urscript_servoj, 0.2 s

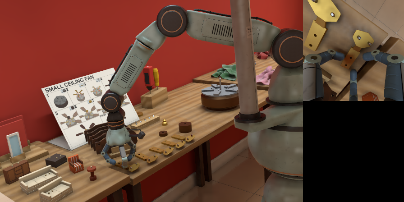R joints -57 64 77 -6 38 -52, 309 501 15, -1 -1 -100, -39 92 0, 48, tips 0 -32 133, 28 16 133, -28 16 133. Torso joints 314. Base. Camera -889 845 617, 89 -36 -29, -41 -91 -11
servoj([-0.9866, 1.1084, 1.3397, -0.1036, 0.6602, -0.9016])
rq_move(168)
set_thumb([0.000, -0.032, 0.133])
set_index([0.028, 0.016, 0.133])
set_middle([-0.028, 0.016, 0.133])
set_torso([0.314])
set_base([0.000, 0.000, 0.0000])

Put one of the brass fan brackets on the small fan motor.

servoj([-0.9827, 1.1365, 1.3210, -0.1058, 0.6490, -0.9100])
rq_move(167)
set_thumb([0.000, -0.033, 0.133])
